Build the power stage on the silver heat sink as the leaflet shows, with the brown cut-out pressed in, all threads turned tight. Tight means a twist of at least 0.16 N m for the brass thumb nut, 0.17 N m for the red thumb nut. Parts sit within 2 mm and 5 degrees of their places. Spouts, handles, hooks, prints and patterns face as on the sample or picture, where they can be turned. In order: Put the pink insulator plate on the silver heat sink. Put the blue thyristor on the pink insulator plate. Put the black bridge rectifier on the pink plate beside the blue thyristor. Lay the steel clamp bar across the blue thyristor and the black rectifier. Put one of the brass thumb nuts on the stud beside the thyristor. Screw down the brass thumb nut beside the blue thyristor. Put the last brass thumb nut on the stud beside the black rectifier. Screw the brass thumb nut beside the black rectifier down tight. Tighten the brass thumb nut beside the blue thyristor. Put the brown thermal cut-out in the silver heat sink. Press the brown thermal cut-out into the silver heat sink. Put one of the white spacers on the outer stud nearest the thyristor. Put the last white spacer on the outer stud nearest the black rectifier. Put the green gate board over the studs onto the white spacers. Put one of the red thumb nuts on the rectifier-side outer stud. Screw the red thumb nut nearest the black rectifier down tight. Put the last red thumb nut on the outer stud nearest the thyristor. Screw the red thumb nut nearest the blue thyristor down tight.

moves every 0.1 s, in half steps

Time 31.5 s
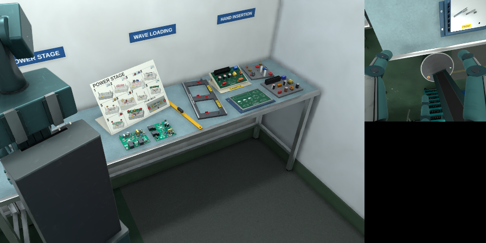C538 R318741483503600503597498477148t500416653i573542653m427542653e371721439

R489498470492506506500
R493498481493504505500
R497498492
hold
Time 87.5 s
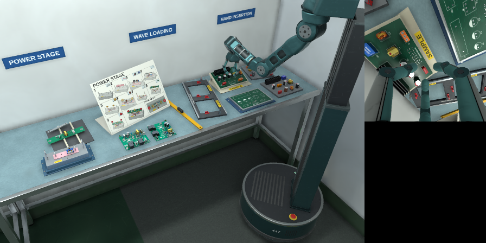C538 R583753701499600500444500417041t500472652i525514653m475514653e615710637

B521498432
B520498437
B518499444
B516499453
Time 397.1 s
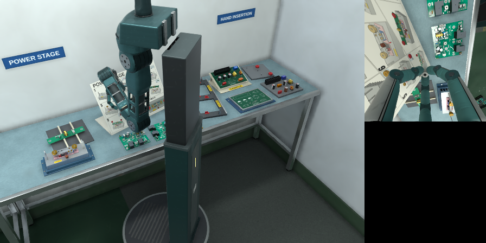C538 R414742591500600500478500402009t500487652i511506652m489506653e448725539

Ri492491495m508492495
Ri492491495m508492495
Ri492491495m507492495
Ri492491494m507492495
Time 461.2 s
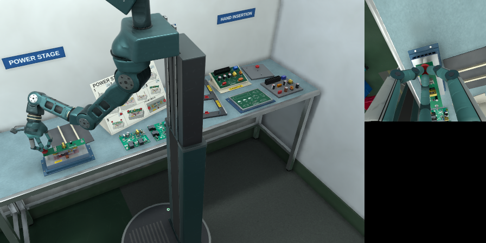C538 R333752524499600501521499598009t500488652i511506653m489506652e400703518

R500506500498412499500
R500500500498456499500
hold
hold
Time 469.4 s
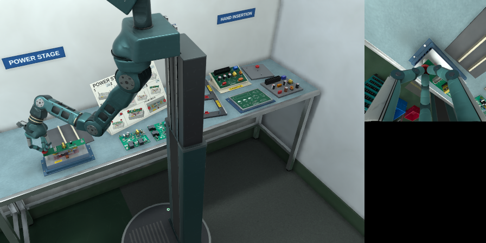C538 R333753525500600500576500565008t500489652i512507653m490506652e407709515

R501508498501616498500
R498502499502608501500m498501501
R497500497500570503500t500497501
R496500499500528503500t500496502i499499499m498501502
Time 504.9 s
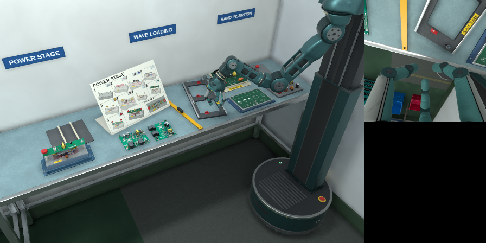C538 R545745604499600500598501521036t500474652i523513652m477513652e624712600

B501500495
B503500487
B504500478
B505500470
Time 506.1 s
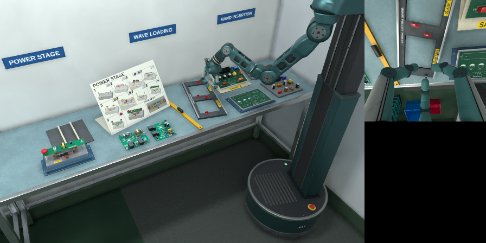C538 R545745652500600500599500483036t500474652i523513652m477513652e617712621

B516499420
B516499418
B516499417
B516498417
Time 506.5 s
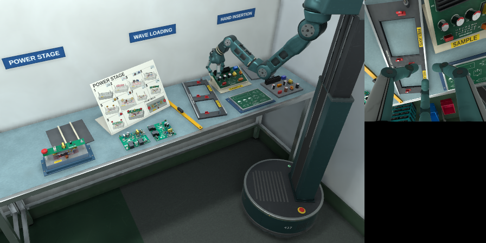C538 R554746683500600500591500459036t500474652i523513652m477513652e616712635

B516499418
B516499421
B515499423
B515499426
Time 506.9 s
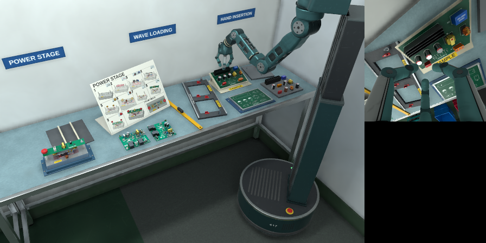C538 R571746710500600500579500439036t500474652i523513652m477513652e619712648

B514499430
B513499435
B511499440
B510499447
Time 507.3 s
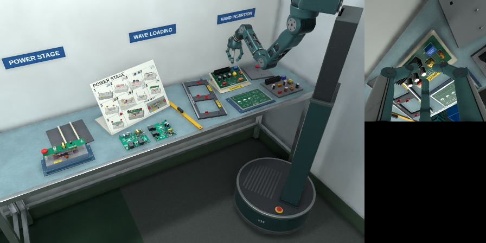C538 R588746729500600500565500424036t500474652i523513652m477513652e624712659

R498498499 B509499455
B508499462
B506499470
R498500499 B504499478
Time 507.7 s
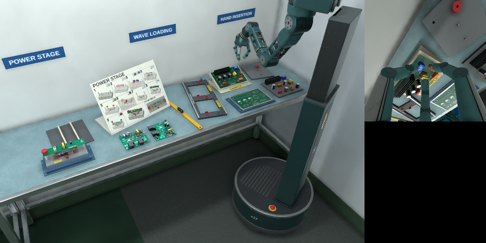C538 R601746739500600500556500417036t500474652i523513652m477513652e627712665

B502499486
R500500497500498500500
hold
hold
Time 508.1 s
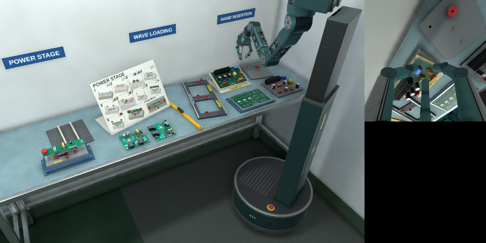C538 R603746740500600500554500416036t500474652i523513652m477513652e628712665

hold
hold
R509506505500502500500 B500500500
R519512511500504500500
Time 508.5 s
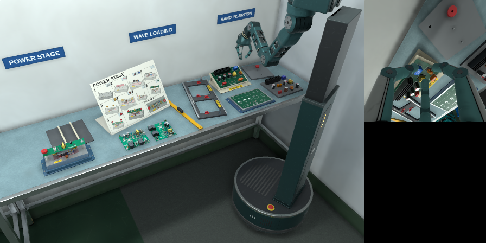C538 R603746740500600500554500416036t500474652i523513652m477513652e629712665

R534520521500510500500
R550530534500514500500
R569542546500516500500
R581550553500520500500
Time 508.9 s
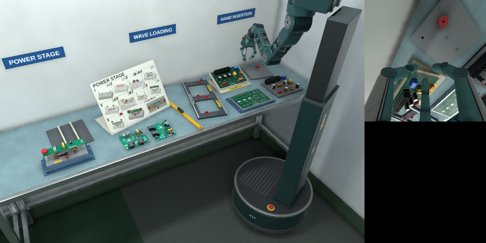C538 R614753747500600500546500411036t500474652i523513652m477513652e633711668

R587554555500520500500
R585552554500520500500
R575544548503516500500
R560536538503512500500
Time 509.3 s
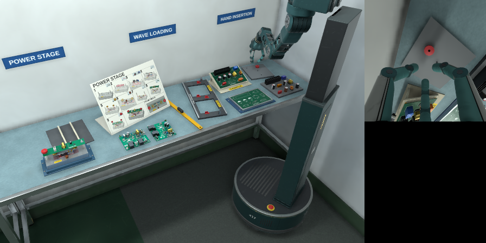C538 R632764759500600499533499406036t500474652i523513652m477513652e639705676

R540526524501510498500
R524514515
R512506508
hold
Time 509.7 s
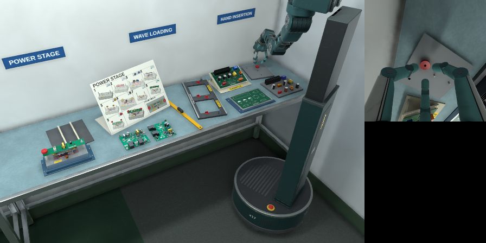C538 R638767762500600499529499404036t500474652i523513652m477513652e642702680

hold
hold
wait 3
R497500500
hold
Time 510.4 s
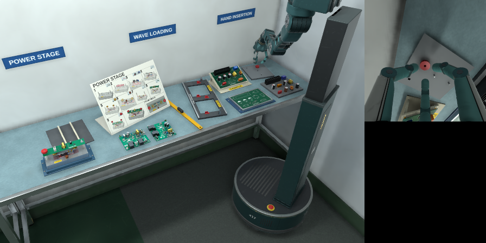C538 R638768762500600500529500404036t500474652i523513652m477513652e642702680

hold
hold
R500502500
R500508500
R500518500500502500500
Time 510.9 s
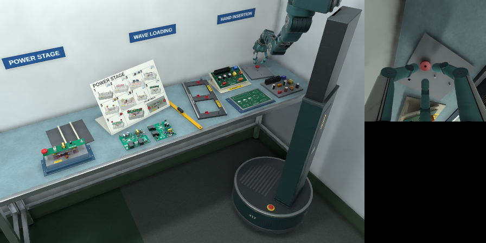C538 R638769763500600500529500404036t500474652i523513652m477513652e642702680

R500526500
R500530500
R500528500502500501500
R500520500
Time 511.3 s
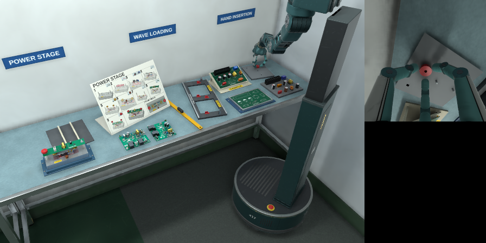C538 R638775762500600500528500404036t500474652i523513652m477513652e642700682

R500512500
R500506500
hold
R500500500
hold
Rt500503500i498499500m502499500
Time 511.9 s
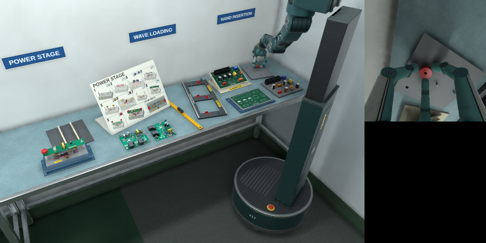C538 R638776763500600500528500404036t500474652i523513652m477513652e642700682

Rt500505500i493496500m507496500
Rt500505500i492495500m508495500
Rt500505500i496498500m504498500
Rt500505500i499500500m500500501
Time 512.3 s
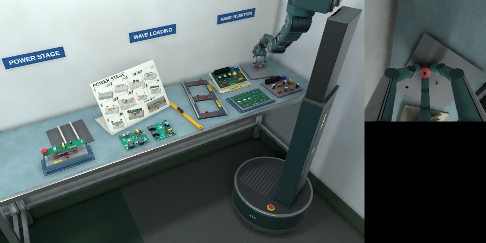C538 R638776763500600500528500404024t500480653i518510653m482510653e642700682

Rt500503499i496498498m504498498
Rt500505497i491495496m509495496
Rt500508496i488493494m513493494
R500498500t500508496
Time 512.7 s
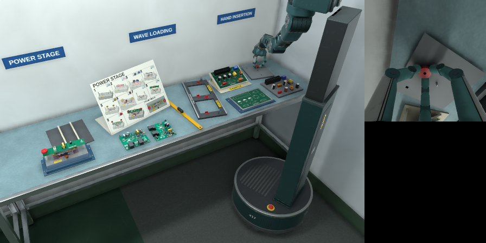C538 R638776763500600500528500404022t500480652i516509652m483510652e642700682

R500492500m511494495
R498482499
R492468491500496500500
R487454481500490500500
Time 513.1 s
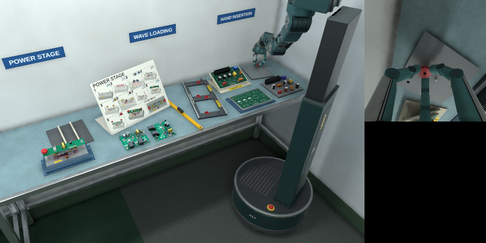C538 R637771761500600500530501405022t500480652i516509652m484509652e641702680

R479440466500484500500
R471430454500480500500
R466426447498478499500
R464426446498476499500
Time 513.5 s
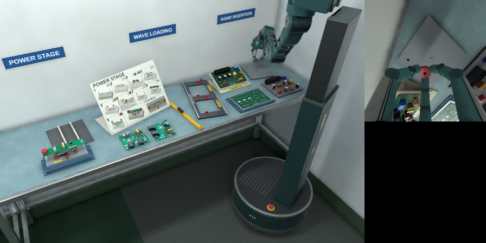C538 R631756751500600501544501410022t500480652i516509652m484509652e640709671

R468436454499478502500
R476450464499482502500
R482466474497488500500
R489480485497492500500
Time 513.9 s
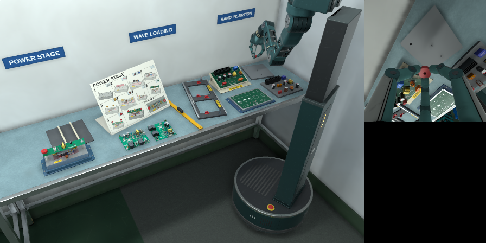C538 R626746744500600501554501416022t500480652i516509652m484509652e638712667

hold
R498498499
hold
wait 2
B499500504
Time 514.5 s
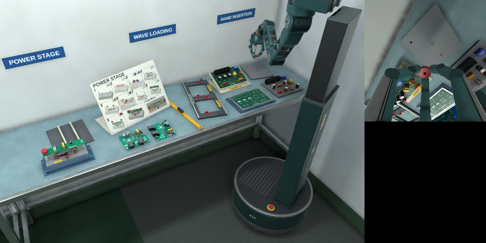C538 R626746744500600500555500416022t500480652i516509652m484509652e638712667

B498500511
B497500520
B496500528
R498498499 B494500535
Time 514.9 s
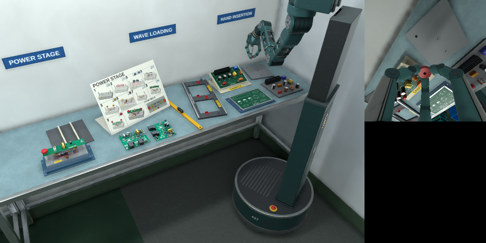C538 R618746741500600500560500420022t500480652i516509652m484509652e636712666

B493500542
B492500549
R500500500 B491500556
R498500499 B490499562
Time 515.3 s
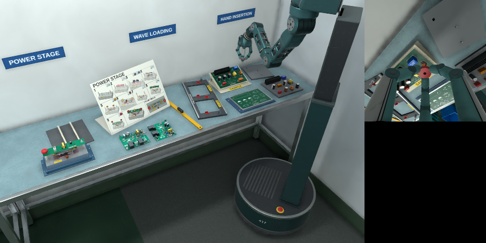C538 R601746731500600500572500430022t500480652i516509652m484509652e631712660

R498500499 B490499567
B489499571
B488499574
B487499578
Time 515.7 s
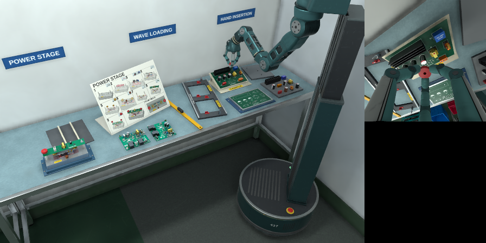C538 R580746714500600500585500447022t500480652i516509652m484509652e624712651

B487499581
B487499583
B487499583
R498500499 B487499583
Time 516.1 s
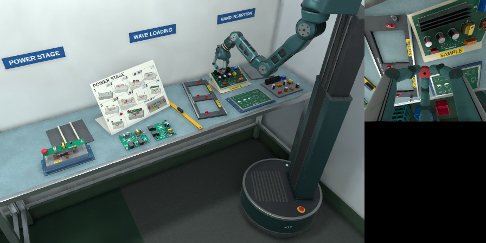C538 R561746688500600500595500470022t500480652i516509652m484509652e619712639

B487499583
B487499582
B487499579
B488499576
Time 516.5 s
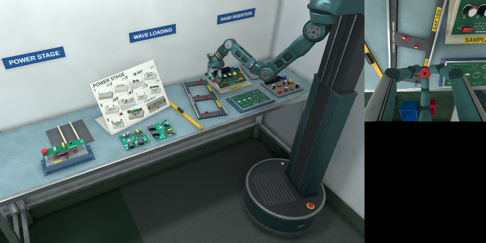C538 R549746660500600500600500494022t500480652i516509652m484509652e618712626

B488499572
B489499568
R500500503 B490499563
B491499557
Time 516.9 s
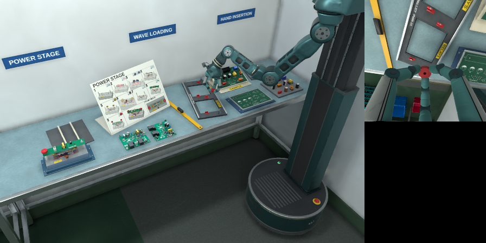C538 R544746635500600500599500514022t500480652i516509652m484509652e619712615

B492499550
B493499544
B494499537
B495499530
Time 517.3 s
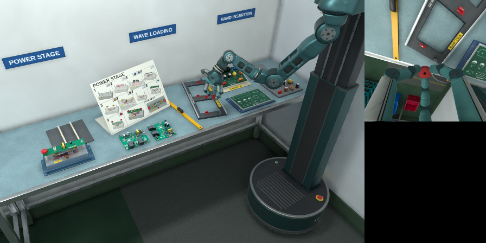C538 R544746619500600500596500527022t500480652i516509652m484509652e621712608

B497499522
R500500503 B498499514
hold
B503499501
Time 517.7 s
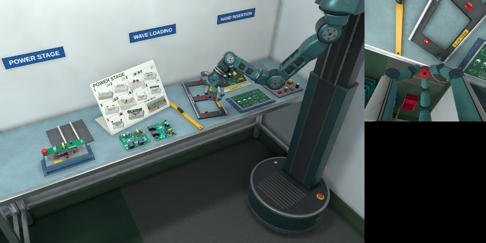C538 R545746615500600500595500530022t500480652i516509652m484509652e622712606

B508499499
B514499499
B519499500
B525499500
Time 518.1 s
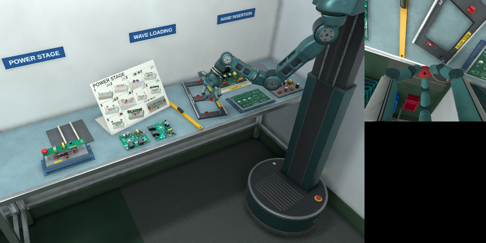C538 R541745614500600500596500529022t500480652i516509652m484509652e617712604

B531500501
B537500501
B541500499
B546500497
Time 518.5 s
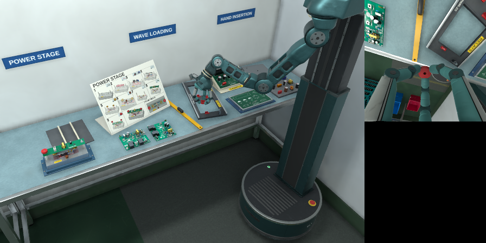C538 R526745606500600500596500527022t500480652i516509652m484509652e604712597

Ri490494495m511494494 B551500497
B555500496
B559500495
B562500494
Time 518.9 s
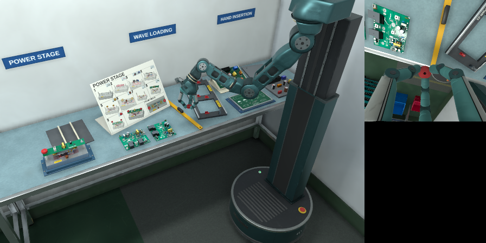C538 R506745596500600500597500525022t500480652i516509652m484509652e585712585

B565500493
B568500492
B570500491
B572500490
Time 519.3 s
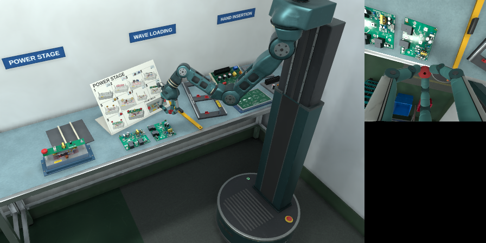C538 R481746584500600500597500523022t500480652i516509652m484509652e560712572

B573500490
B574500490
B575500489
B574500488
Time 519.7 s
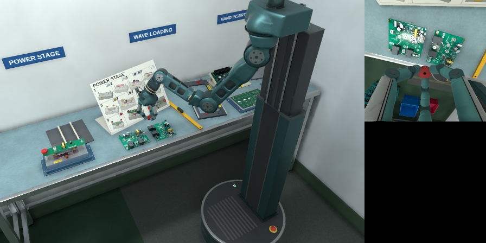C538 R457746574500600500598500520022t500480652i516509652m484509652e532712557

B574499488
B573499488
B571500490
B569500492
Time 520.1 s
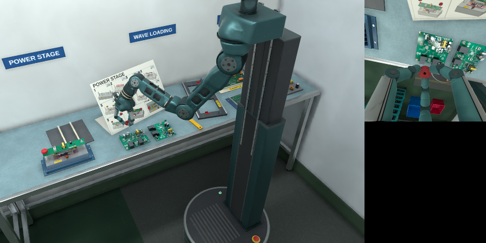C538 R426746562500600500599500517022t500480652i516509652m484509652e504712545

B566500490
B564499489
B560499490
B557500492
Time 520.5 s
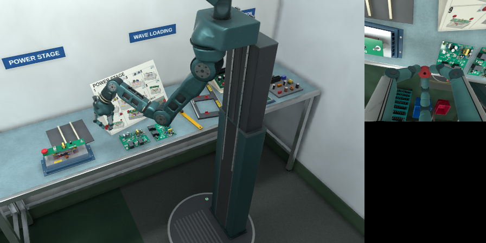C538 R403746554500600500599500514022t500480652i516509652m484509652e480712534

B553500494
B549500493
B544500493
B538500494
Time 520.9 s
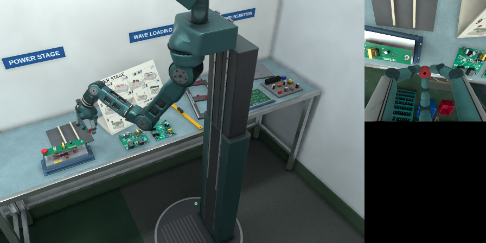C538 R384746548500600500599500512022t500480652i516509652m484509652e460712526

B533500495
B528500496
B523500497
B517500497
